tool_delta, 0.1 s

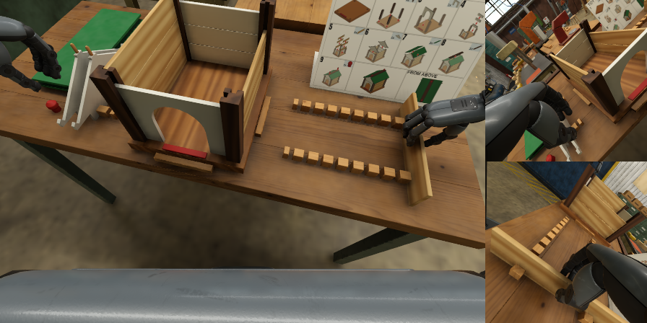R 446 483 338, 0 100 0, -97 0 25, 22, tips 17 27 124, 25 66 125, 6 66 124, -14 66 121. L -382 305 361, 0 100 0, -42 0 -91, 22, tips 17 -27 124, 25 -66 125, 6 -66 124, -14 -66 121. Base. Head 0 60. Camera 546, 0 87 50, 100 0 0

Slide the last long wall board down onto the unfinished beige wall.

R500500499500500500489t500506500i499493500m500495500r500495500 Lt500500500i500500500m500500500r500500500 B500500500
